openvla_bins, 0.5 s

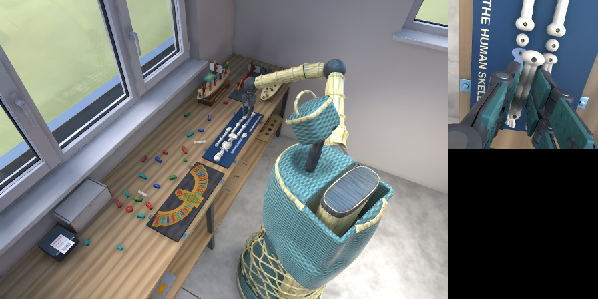R 157 -240 1963, -2 68 73, -82 -44 38, 19. Base. Camera 1348, 1 -68 -73

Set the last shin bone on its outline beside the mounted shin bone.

135 137 141 128 115 113 30 128 128 128
